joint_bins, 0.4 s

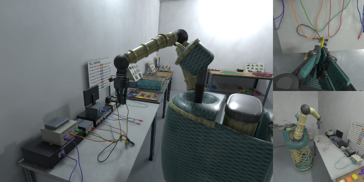R joints 154 15 65 116 -32 -69 75, 450 115 1145, 1 0 -100, -1 -100 0, 3. Torso joints 521. Base. Camera -106 699 1474, 58 -76 -31, -79 -61 2

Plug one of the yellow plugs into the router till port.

136 134 133 109 138 101 117 0 127 128 128 128
